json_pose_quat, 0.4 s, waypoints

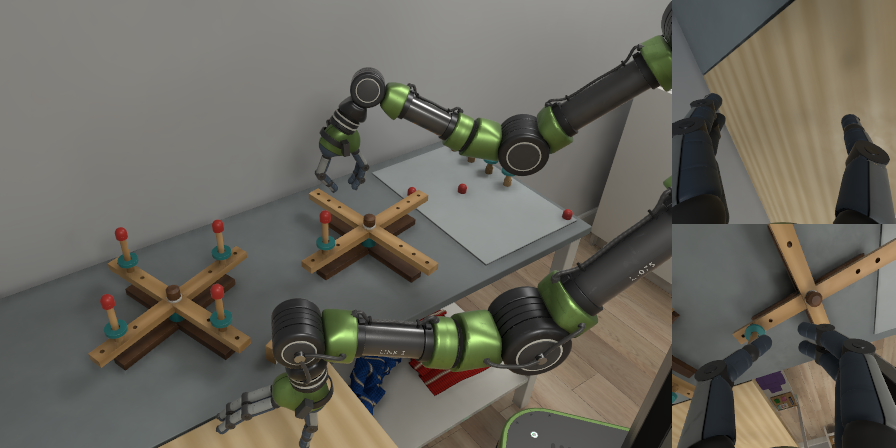R 715 -121 223, -7 -5 -100, -80 -59 9, 28, tips 0 -22 144, 12 23 146, -12 23 146. L 673 472 135, 49 20 -85, -78 -33 -53, 126, tips 0 75 145, 12 -74 147, -12 -74 147. Base. Camera 398 1017 1033, 22 -76 -62, -96 -29 1
{"right": {"position": [0.715, -0.121, 0.223], "rotation": [0.039, 0.892, -0.450, -0.019], "gripper": 0.028, "thumb": [0.000, -0.022, 0.144], "index": [0.012, 0.023, 0.146], "middle": [-0.012, 0.023, 0.146]}, "left": {"position": [0.673, 0.472, 0.135], "rotation": [0.229, -0.801, 0.532, -0.152], "gripper": 0.126, "thumb": [0.000, 0.075, 0.145], "index": [0.012, -0.074, 0.147], "middle": [-0.012, -0.074, 0.147]}, "base": [0.000, 0.000, 0.000]}

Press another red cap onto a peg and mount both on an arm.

{"right": {"position": [0.658, -0.277, 0.209], "rotation": [0.024, 0.886, -0.463, -0.012], "gripper": 0.032, "thumb": [0.000, -0.025, 0.145], "index": [0.012, 0.024, 0.146]}}
